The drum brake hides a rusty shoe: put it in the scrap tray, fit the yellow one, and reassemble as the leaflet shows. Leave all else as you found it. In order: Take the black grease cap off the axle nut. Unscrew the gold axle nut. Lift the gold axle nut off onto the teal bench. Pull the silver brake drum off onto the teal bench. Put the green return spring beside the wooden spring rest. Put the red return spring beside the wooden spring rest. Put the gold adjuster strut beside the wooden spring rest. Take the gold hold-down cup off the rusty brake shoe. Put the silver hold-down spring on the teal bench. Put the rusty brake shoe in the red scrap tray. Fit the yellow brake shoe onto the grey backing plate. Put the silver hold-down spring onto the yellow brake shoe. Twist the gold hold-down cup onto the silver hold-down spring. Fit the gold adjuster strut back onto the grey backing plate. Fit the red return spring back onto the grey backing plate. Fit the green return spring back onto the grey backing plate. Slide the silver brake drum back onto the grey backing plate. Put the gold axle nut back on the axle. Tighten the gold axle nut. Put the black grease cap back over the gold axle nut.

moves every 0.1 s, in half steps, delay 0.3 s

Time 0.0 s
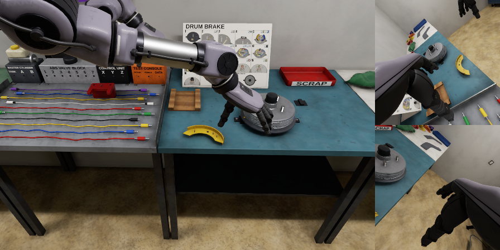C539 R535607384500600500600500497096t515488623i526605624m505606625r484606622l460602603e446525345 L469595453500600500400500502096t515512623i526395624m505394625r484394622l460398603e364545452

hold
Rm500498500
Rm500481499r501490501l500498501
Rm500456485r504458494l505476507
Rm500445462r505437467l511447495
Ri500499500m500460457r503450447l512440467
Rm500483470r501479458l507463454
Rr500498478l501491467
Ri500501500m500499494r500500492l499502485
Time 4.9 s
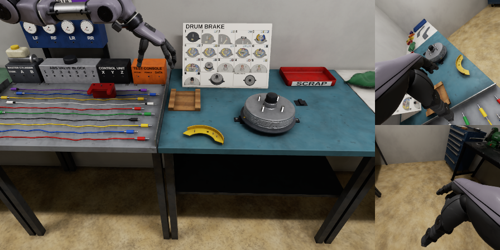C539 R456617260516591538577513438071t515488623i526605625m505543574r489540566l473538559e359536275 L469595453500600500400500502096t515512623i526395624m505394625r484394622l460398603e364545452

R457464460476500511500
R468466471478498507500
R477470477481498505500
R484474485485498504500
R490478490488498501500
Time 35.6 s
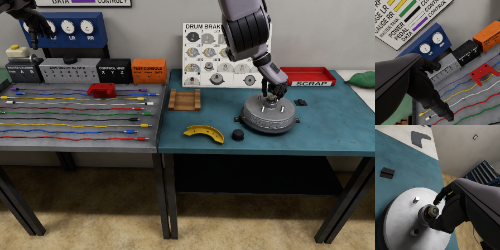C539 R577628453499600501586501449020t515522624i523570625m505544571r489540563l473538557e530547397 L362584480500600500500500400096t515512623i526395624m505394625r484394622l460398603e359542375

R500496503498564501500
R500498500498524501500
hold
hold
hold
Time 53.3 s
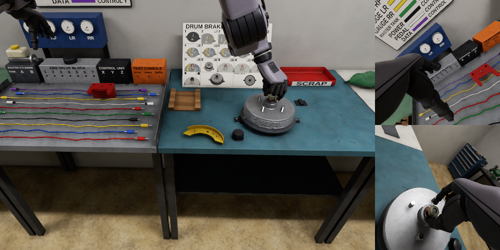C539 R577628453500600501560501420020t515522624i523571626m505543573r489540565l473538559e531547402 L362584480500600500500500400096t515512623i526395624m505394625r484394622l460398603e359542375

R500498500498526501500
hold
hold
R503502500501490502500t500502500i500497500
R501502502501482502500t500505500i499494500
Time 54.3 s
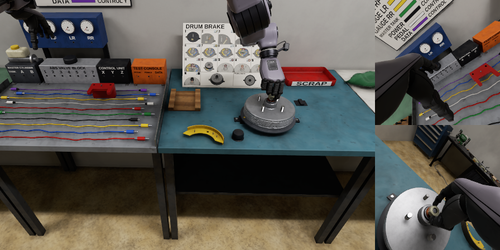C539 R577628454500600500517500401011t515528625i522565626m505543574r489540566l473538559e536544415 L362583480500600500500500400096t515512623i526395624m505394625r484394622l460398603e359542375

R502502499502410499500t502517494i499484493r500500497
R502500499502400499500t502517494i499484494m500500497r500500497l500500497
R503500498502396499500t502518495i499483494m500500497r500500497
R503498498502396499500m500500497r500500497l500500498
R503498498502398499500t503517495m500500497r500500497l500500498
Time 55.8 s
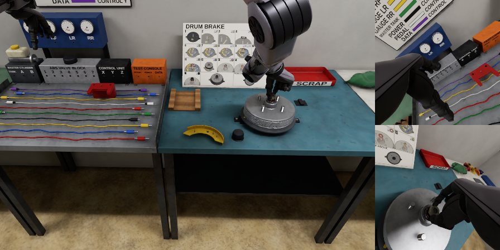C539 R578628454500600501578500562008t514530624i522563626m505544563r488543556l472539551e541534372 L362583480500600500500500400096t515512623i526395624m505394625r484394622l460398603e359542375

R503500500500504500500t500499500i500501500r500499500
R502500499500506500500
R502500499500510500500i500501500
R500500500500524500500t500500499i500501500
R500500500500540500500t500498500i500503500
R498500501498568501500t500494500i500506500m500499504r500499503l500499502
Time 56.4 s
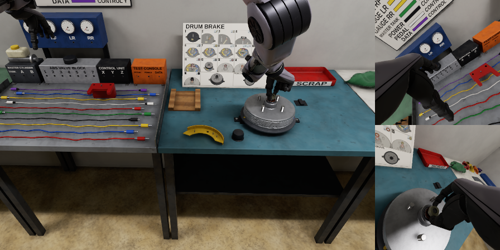C539 R578628453500600501581500559012t514528625i522564626m505545563r488542556l472539552e540535372 L362584480500600500500500400096t515512623i526395624m505394625r484394622l460398603e359542375

R497500500498592501500t501493500m500499507r500499505l500499504
R496500501500602500500t501496500m500499507r500499505l500499505
R496500501500606500500t500499500m500500506r500499506l500499505
R497500502497608500500t500501500m500500504r500499505
R497498502497606500500m500500503
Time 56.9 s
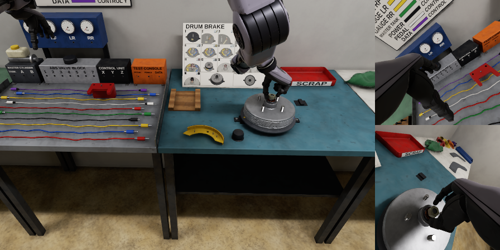C539 R578628453499600501600501506020t515522624i523570626m505543568r488541560l473538555e534541379 L362584480500600500500500400096t515512623i526395624m505394625r484394622l460398603e359542375

R497498502498606501500r500500502l500500501
R498500501498606501500
R500500503497606502500
R498498504497602502500
R500496503498564501500
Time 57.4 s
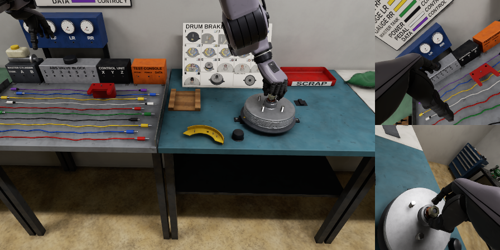C539 R577628453500600502561501421020t515522624i523570626m505543574r489540566l473538559e531547401 L362583480500600500500500400096t515512623i526395624m505394625r484394622l460398603e359542375

R500498500498522501500
hold
hold
hold
hold
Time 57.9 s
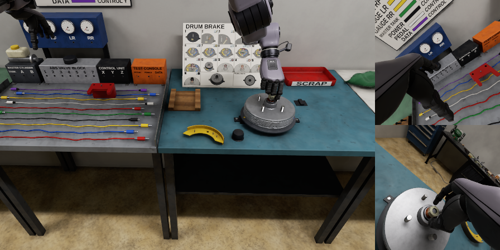C539 R576627453500600500507500400020t515522624i523570626m505543574r489540566l473538559e537544416 L362584480500600500500500400096t515512623i526395624m505394625r484394622l460398603e359542375

R500500500499494498500t500503500i499495500
R500502497499488498500t500507500i499494500
R499502498500486500500t500510500i499494500
R499500498502486499500t500504500i499494500
R500500500502478499500t500501499i500497499
R500502497500462500500t501506498i499491497m500500498r500500498l500500499
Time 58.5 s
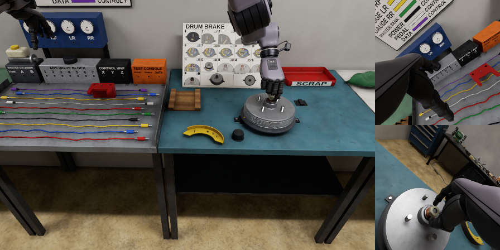C539 R577627454500600500510500401017t515524624i522568626m505543574r489540566l473538559e536544416 L362584480500600500500500400096t515512623i526395624m505394625r484394622l460398603e359542375

R502500499500434500500t501514496i499486495m500500497r500500497l500500497
R502500499500408500500t502517495i499485494m500500497r500500497
R503500498500400500500t502517495i499484494m500500497r500500497l500500498
R503500498502398499500i499484494m500500497r500500497l500500498
R503498498502398499500m500500497r500500497l500500498
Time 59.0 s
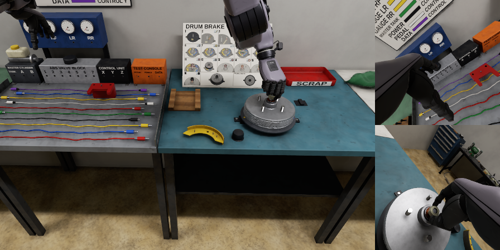C539 R577628453500600500543500410009t515528624i522562625m505543572r489540564l473538558e533546409 L362583480500600500500500400096t515512623i526395624m505394625r484394622l460398603e359542375

R502498499502398499500m500500497r500500497l500500498
R503498500502396499500
R503498500502396499500m500500497r500501497l500501498
R503498500500394500500
R503498500501402502500
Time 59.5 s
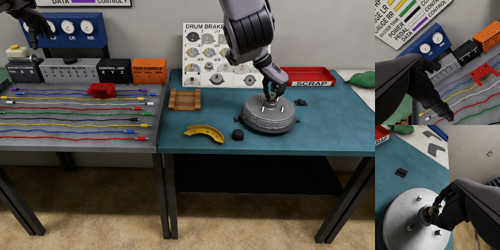C539 R577628453500600500598500481008t514529624i522562625m505543567r489540559l473538555e531544386 L362583480500600500500500400096t515512623i526395624m505394625r484394622l460398603e359542375

R502498499503438500500m500501498r500501499l500501498
R500498497503478500500
hold
hold
R502500499500504500500t503511497i499487496r500501500l500501500
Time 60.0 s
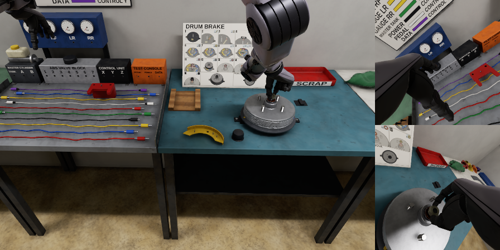C539 R578627453501600500580500560008t514529624i522562625m505544564r488541556l473539552e540535373 L362584480500600500500500400096t515512623i526395624m505394625r484394622l460398603e359542375

R502500499500506500500t501504499i500495499
R502500499500508503500t500499500i500501500r500499500l500499500
R502500499500512503500r500499500l500499500
R502500499500524500500t500499500i500501500
R499500498500540500500
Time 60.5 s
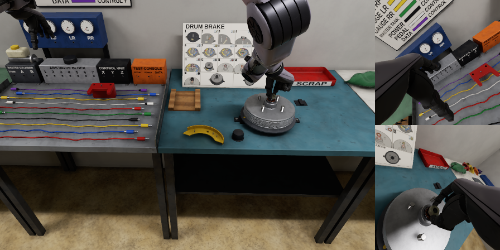C539 R578628453501600500580499560009t514529624i522563626m505544563r488543556l472540551e540535372 L362583480500600500500500400096t515512623i526395624m505394625r484394622l460398603e359542375

R497500500500566500500t500497500i500503500
R497500500500592500500t501495500i501506499m500499503r500499503l500499502
R497500502500604500500i501506499m500500506r500499505l500499504
R497500502499606498500i500503500m500500506r500500507l500499505
R496500501497606500500m500500506r500499506l500499505
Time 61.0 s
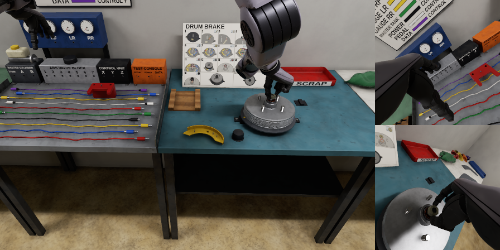C539 R578627453500600500592500540012t514528624i522565626m505544563r488542556l472539551e536538376 L362584480500600500500500400096t515512623i526395624m505394625r484394622l460398603e359542375

R497500502498608501500m500500505r500499504l500500504
R498500501498606501500m500500504r500499503l500500503
R500498503498608501500t500499501
R498498504498606501500
R500498503497598500500
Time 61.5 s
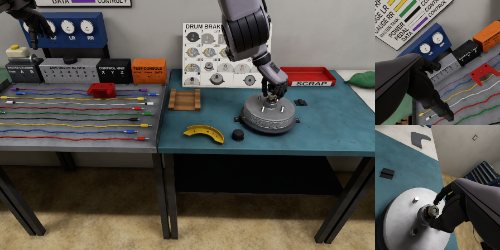C539 R577628453500600501581501441019t515523624i523571626m505544572r489540564l473538558e531547397 L362583480500600500500500400096t515512623i526395624m505394625r484394622l460398603e359542375

R498498501498566501500
R500498500498526501500
hold
hold
R501500502500494500500t501503500i500498500
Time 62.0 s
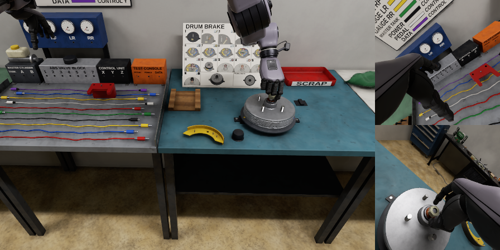C539 R577627454501600501508501400020t515522625i523571626m505544574r489540566l473538559e536544416 L362583480500600500500500400096t515512623i526395624m505394625r484394622l460398603e359542375

R501500502501490502500t500506500i499495500
R500500503501490502500t500506500i499492500
R501500502500488500500t500506500i500495500
R500500500500476500500t500505500i499495500
R499500498500460500500t500501500i500498500
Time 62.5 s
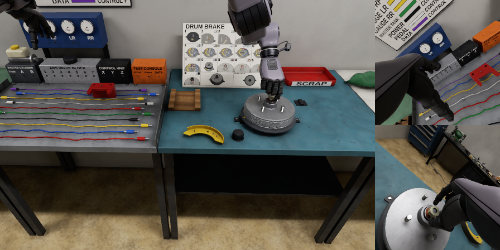C539 R576627454500600500510500401016t515525625i522569626m505544574r489540566l473538559e536544416 L362584480500600500500500400096t515512623i526395624m505394625r484394622l460398603e359542375

R500502497500430500500t500506498i499492498r500501499
R503502498502402499500t501513496i499486495m500500497r500500497l500500497
R503500498502390499500t502518494i499482493
R503500498502384499500m500500497r500500497
R503500498502386499500t503518495i499483494m500500497r500500497l500500498
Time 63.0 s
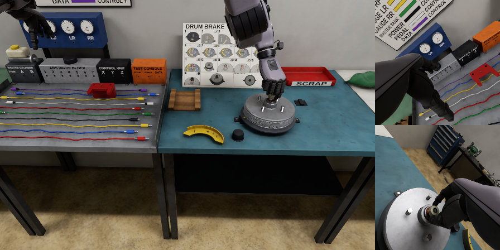C539 R577627454499600500542500409010t515529625i522564626m505544574r489540566l473538559e533546410 L362583480500600500500500400096t515512623i526395624m505394625r484394622l460398603e359542375

R503498498502386499500m500500497r500500497l500500498
R504498499502384499500m500500497r500500497l500500498
R504498499502384499500
R504500502503386500500m500500497r500501497l500501498
R504500502503390500500
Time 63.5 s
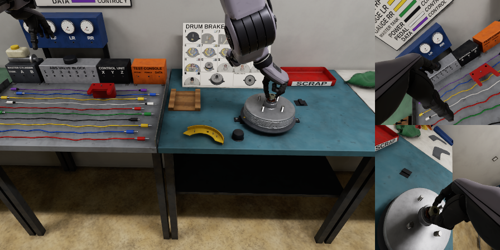C539 R577627453499600500598501480008t514530624i522563625m505544569r489540561l473538556e532544385 L362583480500600500500500400096t515512623i526395624m505394625r484394622l460398603e359542375

R503498500503412500500t504518494m500500497r500501498l500501498
R503498500501434502500
R504498502501444502500
R504498502501446502500m500501499r500502499l500501499
R504498502500450500500
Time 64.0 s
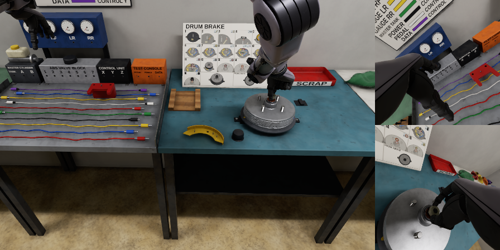C539 R578627454501600500567500574008t514530624i522563625m505544565r488541557l473539553e544532371 L362584480500600500500500400096t515512623i526395624m505394625r484394622l460398603e359542375

R504498502500454500500
R504498502500454500500
R504500502500454500500
R501500502500456500500
R501498502497452500500
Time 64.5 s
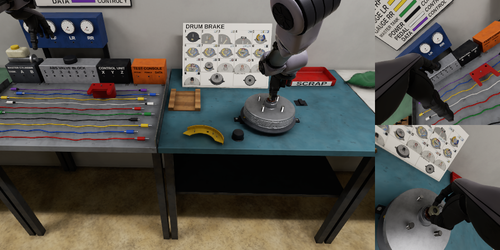C539 R578627454500600500519500598009t514530624i522563626m505545563r488543556l472540551e551527373 L361583480500600500500500400096t515512623i526395624m505394625r484394622l460398603e359542375

R501500502497448500500
R502498503498446501500
R501498504500446503500
R500498503500436503500
R500498503498410501500
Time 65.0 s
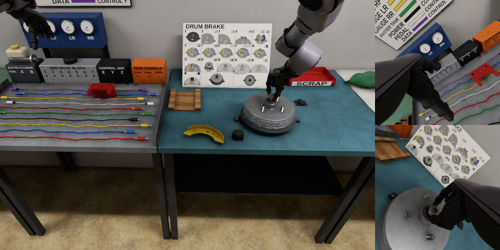C539 R578627454501600500476500597009t515530624i522563626m505545563r488543556l472540551e562520381 L362584480500600500500500400096t515512623i526395624m505394625r484394622l460398603e359542375

R498498504500392500500
R498498504498386501500
R497500502497386500500
R497500502497384500500
R496498501497382500500
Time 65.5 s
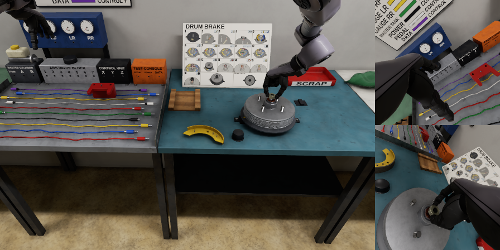C539 R578627455501600501418500557009t515530624i522563626m505545563r488543556l472540551e563524396 L362584480500600500500500400096t515512623i526395624m505394625r484394622l460398603e359542375

R496498501497382500500
R497498500497408500500
R498498501496452498500
R498498501496486498500
hold
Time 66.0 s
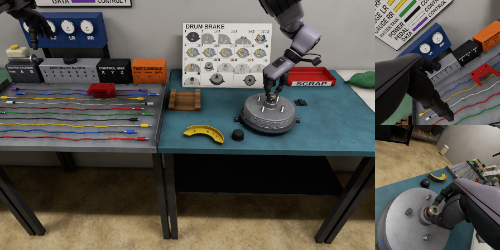C539 R577627454500600502410500457009t514530624i522563626m505545563r488543556l472540551e552533421 L362584480500600500500500400096t515512623i526395624m505394625r484394622l460398603e359542375

hold
R498500501500502500500t502510498i499490497
R498502501500504500500t500501500i500499500
R498502501500506500500t500499500i500501500
R500500503500510500500
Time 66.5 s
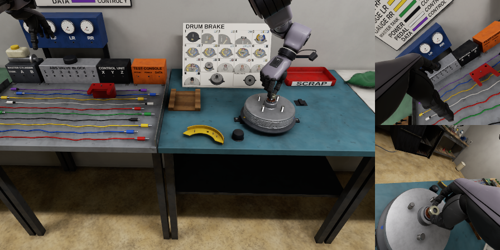C539 R577627454500600500421500439009t514530624i522563626m505545563r488543556l472540551e549535424 L362584480500600500500500400096t515512623i526395624m505394625r484394622l460398603e359542375

R500500500500522500500i500501500
R502500499500540500500t500499500
R503500500500568500500t500496500i500504500
R504500499500592500500t501493500i501506500m500499505r500498504l500499504
R504500499500602500500t501495500m500498507r500497506
